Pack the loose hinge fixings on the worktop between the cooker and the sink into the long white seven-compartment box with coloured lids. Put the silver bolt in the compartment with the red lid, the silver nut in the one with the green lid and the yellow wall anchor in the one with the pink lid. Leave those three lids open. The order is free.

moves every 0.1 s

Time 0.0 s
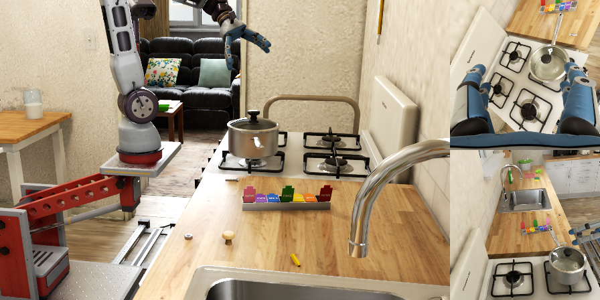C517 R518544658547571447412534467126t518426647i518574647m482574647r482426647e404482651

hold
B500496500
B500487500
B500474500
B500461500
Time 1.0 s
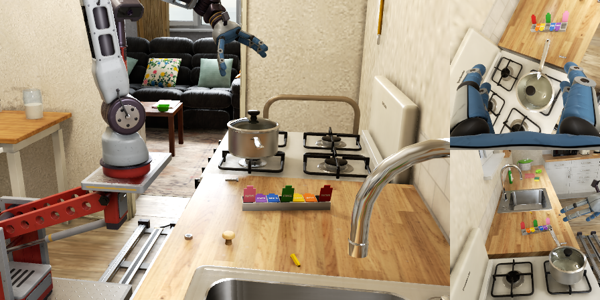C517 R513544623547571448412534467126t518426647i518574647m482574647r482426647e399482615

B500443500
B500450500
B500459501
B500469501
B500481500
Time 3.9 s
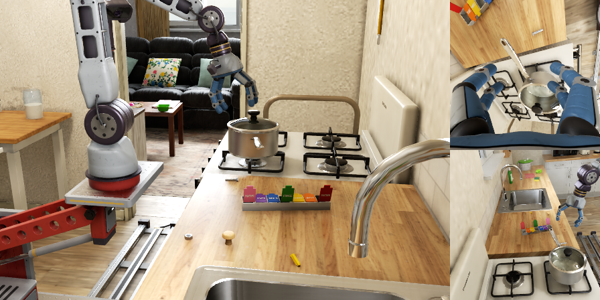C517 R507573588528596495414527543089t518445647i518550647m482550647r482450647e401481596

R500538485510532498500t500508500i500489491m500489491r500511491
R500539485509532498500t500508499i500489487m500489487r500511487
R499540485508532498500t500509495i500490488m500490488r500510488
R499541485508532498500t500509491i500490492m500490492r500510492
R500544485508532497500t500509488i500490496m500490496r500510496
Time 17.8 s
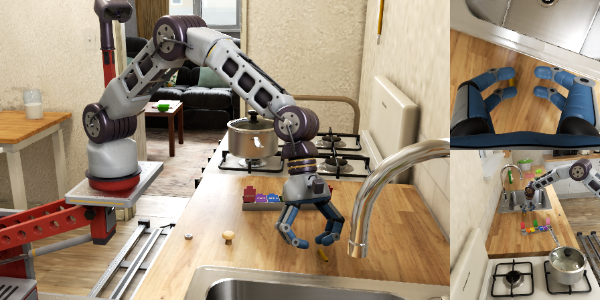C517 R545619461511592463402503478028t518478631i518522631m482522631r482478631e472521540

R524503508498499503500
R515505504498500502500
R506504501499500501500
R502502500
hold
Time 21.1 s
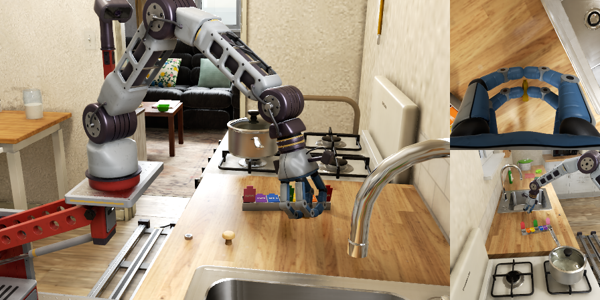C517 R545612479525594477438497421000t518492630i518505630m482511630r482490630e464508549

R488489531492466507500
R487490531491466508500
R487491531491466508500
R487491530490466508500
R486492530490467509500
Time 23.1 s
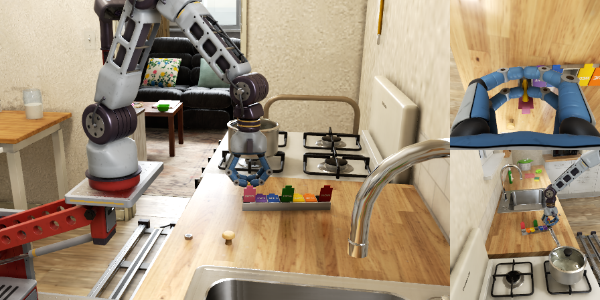C517 R514615533500600500600500502000t518492630i518505630m482511630r482490630e451492571

hold
hold
R500509500
R499519500501499500500
R500520500
R500515500
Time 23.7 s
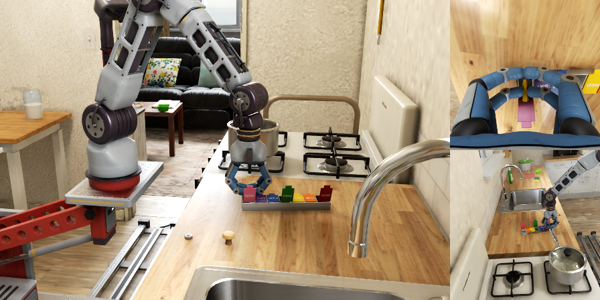C517 R514621533500600501600500502000t518492630i518505630m482511630r482490630e454493569

R500508500
hold
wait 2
Rt500500499i500499499m500499499r500501499
Rt500496500i500504500m500502500r500498500
Rt500492502i500510501m500506501r500494501
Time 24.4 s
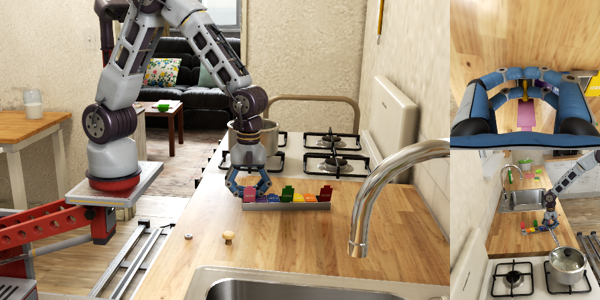C517 R514623533500600501600500502001t518490630i518507630m482511630r482489630e455494568

Rt500492501i500512501m500507501r500493501
hold
hold
hold
hold
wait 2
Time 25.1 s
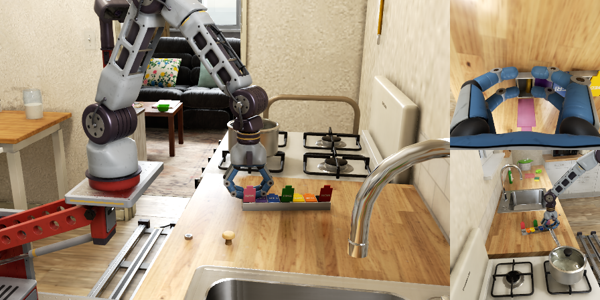C517 R514622533500600501600500502019t518483631i518518631m482518631r482483631e455494568

R501486499498506498500t500497500i500502500m500502500r500497500
R500472498495513494500t500494500i500506500m500506500r500494500
R495468493492519489500t500494500m500506500r500494500
R491473486491525486500
R486481479492529485500
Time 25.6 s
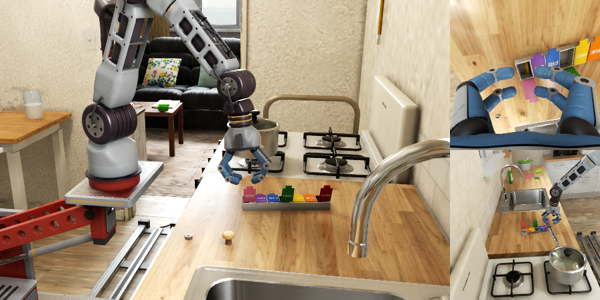C517 R512610529513598488596484475030t518477631i518523631m482523631r482477631e442487575

R484489475495530486500
R483496473500531489500
R482499473504532491500
R482502472506532492500
R481503472507532493500
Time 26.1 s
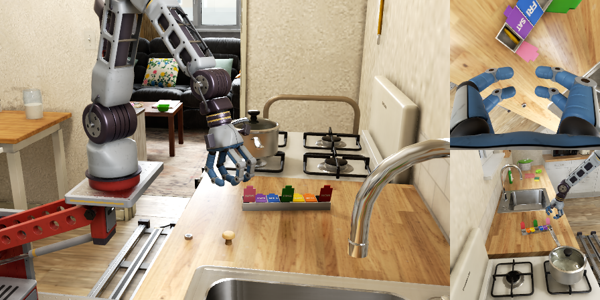C517 R503608514522595478561469427032t518476631i518523631m482524631r482476631e435486574

R482505472507532493500
R481505473507532493500
R480507472507532493500
R479508470508532493500
R478509469510531492500
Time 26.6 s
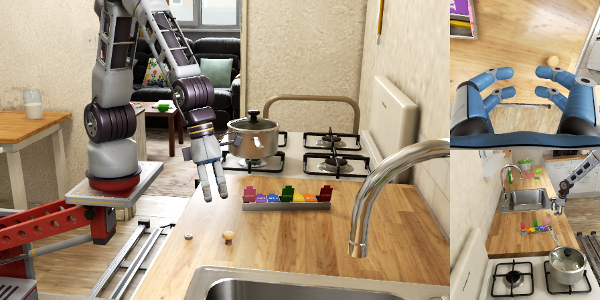C517 R493611499521595479502478402032t518476631i518523631m482524631r482476631e434488566

R476511468511531492500
R476514468510528491500
R478518471509524491500
R486518480506516494500
R495517490502509497500
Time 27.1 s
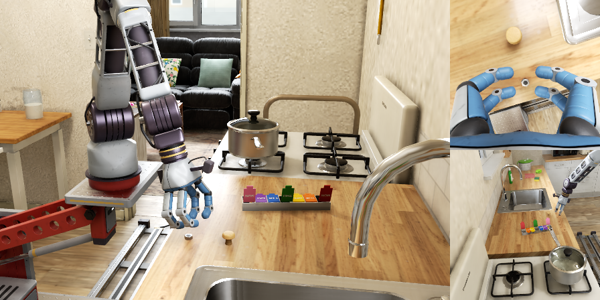C517 R482619483527595485455499411032t518476631i518523631m482524631r482476631e433493552

R500510497500504499500
hold
R500500500
hold
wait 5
R500499501
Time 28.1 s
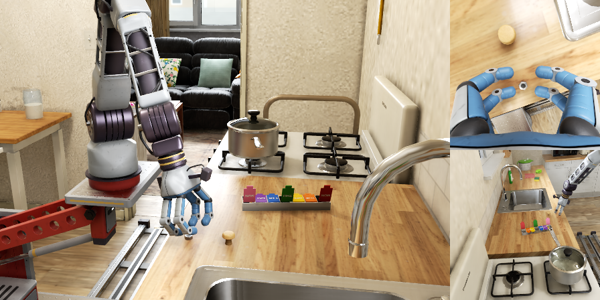C517 R482622482528595485452500412032t518476631i518523631m482524631r482476631e434494550

hold
R500500500
hold
R501501500500498500500t500503500i500498500m500498500r500502500
R501502502500490500500t500506500i500494500m500495500r500505500
R502504504500482500500r500505500
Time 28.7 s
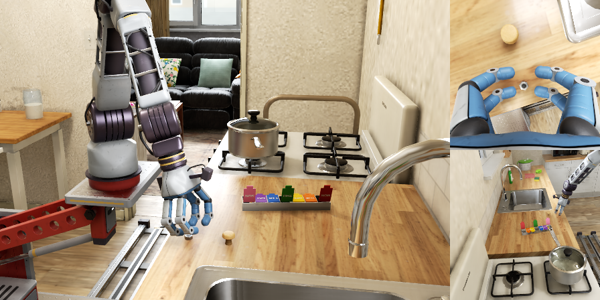C517 R482622483529595486458500409027t518479631i518522631m482522631r482478631e434494550

R502506504500477500500i500494500m500495500r500505500
R503509504500477500500t500502500i500494500m500495500r500505500
R503512503501486500500t500502500i500494500m500495500r500505500
R503514502501495500500t500503500i500494500m500495500r500505500
R501510500t500503500i500494500m500495500r500505500
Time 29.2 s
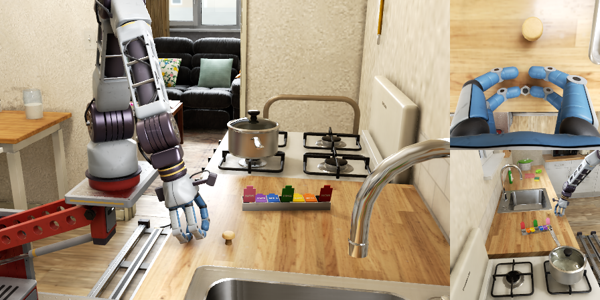C517 R484627485531595496486500401014t518483631i518513631m482515631r482485631e435497544

Rt500504500i500494500m500500501r500500501
Rt500504500i500494500r500499501
Rt500504500i500495500
Rt500504499m500501501
Rt500504499i500498499
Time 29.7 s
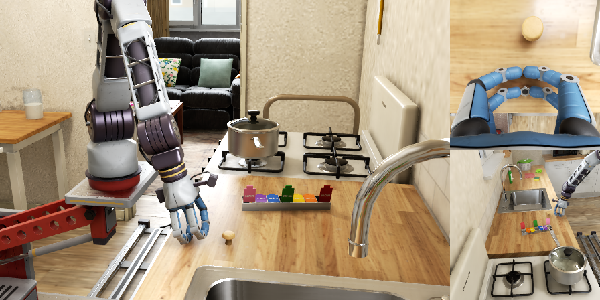C517 R484627485531595496487500401000t518490631i518505631m482514629r482485629e436497544

Rt500504499
Rt500504500
Rt500504500
Rt500500499i500498499m500500501r500500501
Rt500500498i500495497m500498500r500502500
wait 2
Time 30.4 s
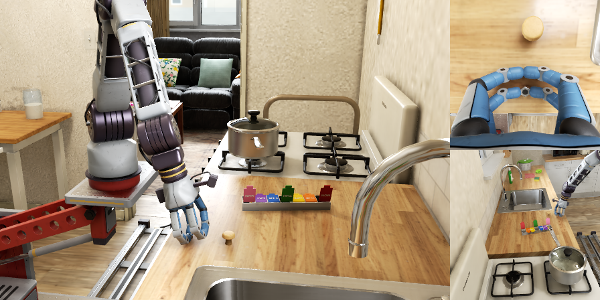C517 R484628485531595496487500401000t518492630i518504630m482514629r482485629e436497544

R500494501499499500500
R501483502498496501500
R503467503494491503500
R507458507490486506500
R516457516485481508500
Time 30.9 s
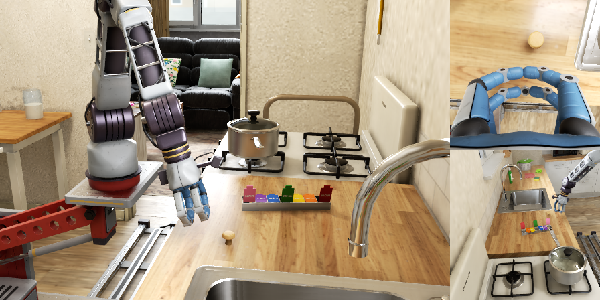C517 R485618486528596493497494400000t518491630i518504630m482514630r482485630e433492554

R526464523482477508500
R534474529484473507500
R538484532488471507500
R540492534490469508500
R541497535491468508500i500498498
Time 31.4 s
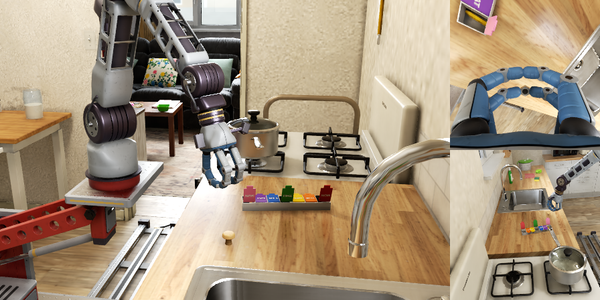C517 R503603502522595478551469420000t518491630i518504630m482514630r482485630e435486570

R541500535493467507500
R540502534494467507500
R539502533498468509500
R538503532504469510500
R536504529512472511500
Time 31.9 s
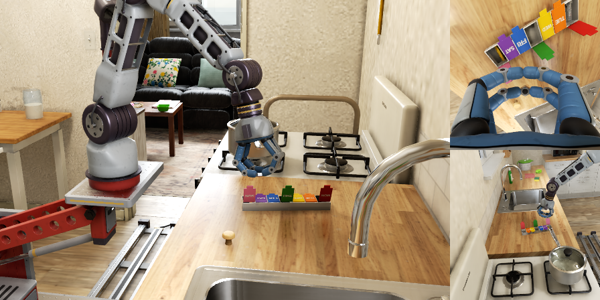C517 R524603521519597485592477467000t518492630i518504630m482514630r482485630e446489573

R533507526518476512500
R530514523520479511500
R525520519519482509500
R515522511513487506500
R505520504506493502500
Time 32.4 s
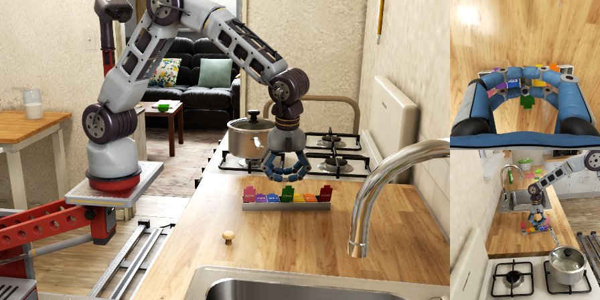C517 R538611534500598519600500500000t518492630i518504630m482514630r482485630e466502563

R500512500
hold
hold
R500500500
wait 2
R500508497
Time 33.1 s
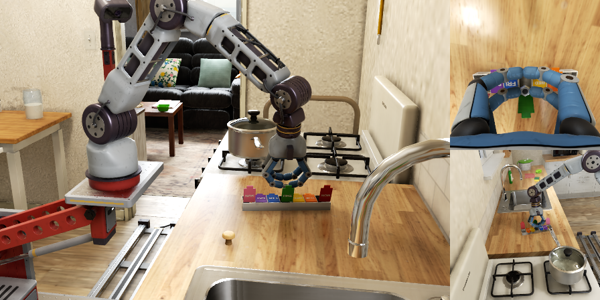C517 R538614534500598521600500502000t518492630i518504630m482514630r482485630e467504562

R500515495500499501500
R501516496
R501512498500500500500
R500507499
Rt500501499
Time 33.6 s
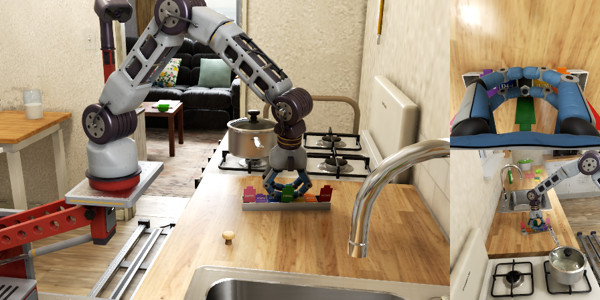C517 R538621532499598521600501503000t518492630i518504630m482514630r482485630e470507559

Ri500498499
R500500500
hold
Rt500497501i500502500m500500499r500500499
Rt500492501i500511501m500504501r500497501
Rt500488502i500516501m500506501r500494501
Rt500490501
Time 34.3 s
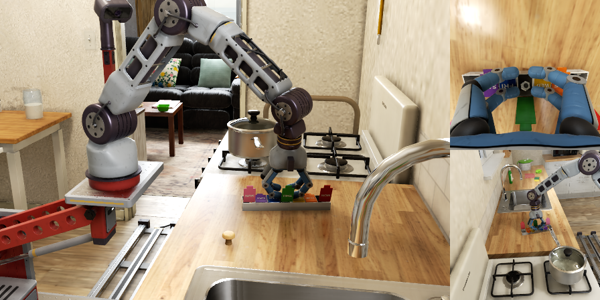C517 R538621532499598521600500503018t518482631i518516631m482518631r482482630e470507559

Rt500495500i500508500
hold
hold
hold
hold
R499484500495500496500t500499500i500501500m500501500r500499500
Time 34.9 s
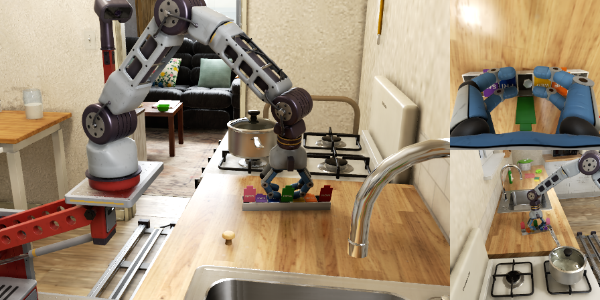C517 R538621532500598520600500503026t518479631i518521631m482520631r482479631e470507559

R498467501490501492500t500496500i500504500m500505500r500495500
R494454504487501489500t500492501i500508500m500508500r500492500
R490453506486501488500t500491500i500509500m500509500r500491500
R485452508485502487500
R483459509486502488500
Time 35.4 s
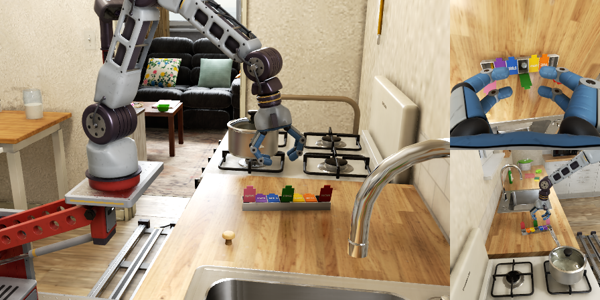C517 R533596534522597495598478503045t518469631i518530631m482530631r482470631e449490574

R485468508490501491500
R489479505493500495500
R495491503496500498500
hold
R501500500
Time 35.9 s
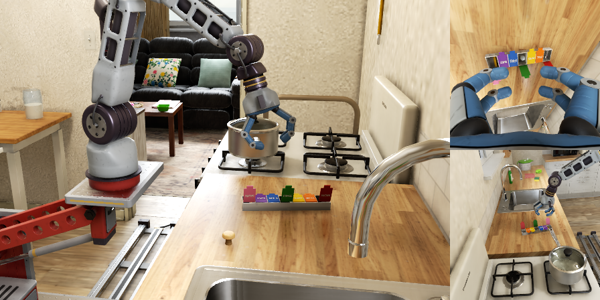C517 R530589536529595486596472505046t518469631i518531631m482530631r482469631e436485582

hold
hold
hold
hold
hold
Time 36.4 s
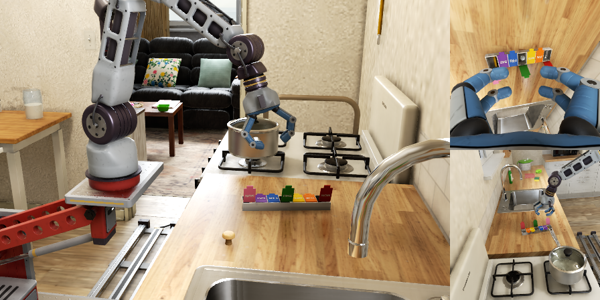C517 R530588536529595486596472505046t518469631i518531631m482530631r482469631e437485582

hold
hold
hold
hold
hold
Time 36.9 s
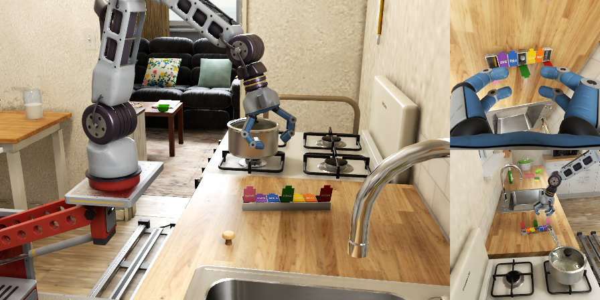C517 R530588536528595486596472505046t518469631i518531631m482530631r482469631e437485582

done
